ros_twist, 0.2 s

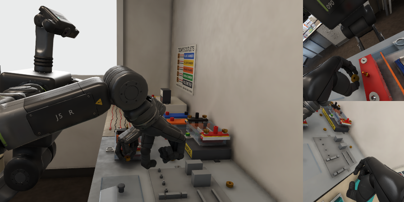R 415 -428 193, 0 0 -100, 87 50 0, 10, tips 18 29 106, 18 65 108, 6 44 74, -10 40 66, -21 39 60. L 350 -60 49, 0 0 -100, 97 25 0, 16, tips 15 -32 124, 24 -62 125, 5 -64 125, -10 -40 58, -21 -39 53. Base. Camera 326 -903 442, 13 97 -19, 99 -13 3

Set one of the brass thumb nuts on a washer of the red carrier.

right_twist: {linear: {x: 0.000, y: 0.000, z: 0.000}, angular: {x: 0.00, y: 0.00, z: 0.00}}
right_gripper: {position: 0.010}
right_thumb: {thumb_x: 0.000, thumb_y: 0.000, thumb_z: 0.000}
right_index: {index_x: 0.000, index_y: 0.000, index_z: 0.000}
right_middle: {middle_x: 0.000, middle_y: 0.000, middle_z: 0.000}
right_ring: {ring_x: 0.000, ring_y: 0.000, ring_z: 0.000}
right_little: {little_x: 0.000, little_y: 0.000, little_z: 0.000}
left_twist: {linear: {x: -0.039, y: 0.057, z: 0.187}, angular: {x: 0.00, y: 0.00, z: 0.36}}
left_gripper: {position: 0.001}
left_thumb: {thumb_x: 0.000, thumb_y: 0.000, thumb_z: 0.000}
left_index: {index_x: 0.000, index_y: 0.000, index_z: 0.000}
left_middle: {middle_x: 0.000, middle_y: 0.000, middle_z: 0.000}
left_ring: {ring_x: 0.000, ring_y: 0.000, ring_z: 0.000}
left_little: {little_x: 0.000, little_y: 0.000, little_z: 0.000}
cmd_vel: {linear: {x: 0.000, y: 0.000}, angular: {z: 0.00}}
